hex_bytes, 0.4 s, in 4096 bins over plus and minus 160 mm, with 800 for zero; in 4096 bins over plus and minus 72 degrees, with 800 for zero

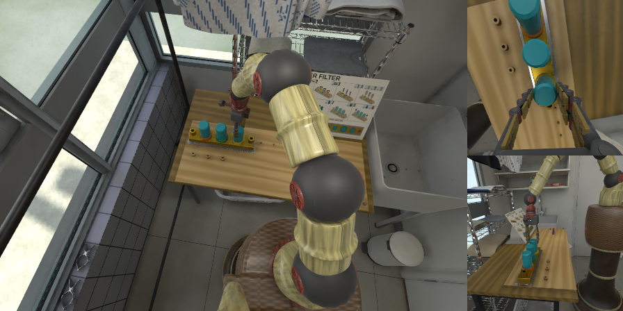R 25 924 596, 0 100 0, 31 0 95, 52. Base. Camera 1070, 0 90 44, 100 0 0

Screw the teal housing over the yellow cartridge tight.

7FD7FE8057FF8027E57E9800800800
